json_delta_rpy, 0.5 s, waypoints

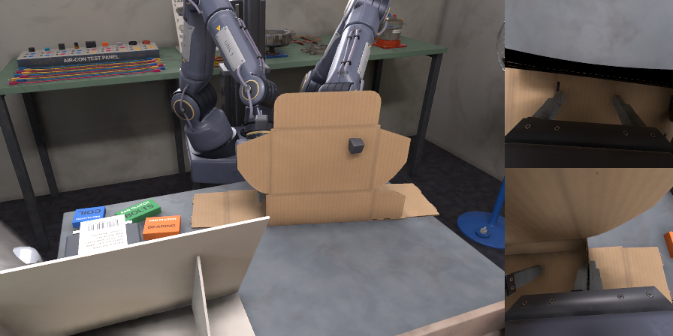R 531 -106 44, 53 -9 -84, -13 -99 2, 2. L 557 51 17, 26 -3 -96, -11 -99 0, 90. Base. Camera 1225 -288 495, -86 20 -47, 23 97 -1

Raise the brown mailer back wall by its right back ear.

{"right": {"position": {"x": -5.2, "y": 2.3, "z": -15.9}, "rotation": {"roll": -1.7, "pitch": 2.4, "yaw": 0.9}, "grip": 0.00}, "left": {"position": {"x": -5.5, "y": 48.3, "z": 19.5}, "rotation": {"roll": -13.5, "pitch": 6.5, "yaw": -0.9}, "grip": 0.46}}
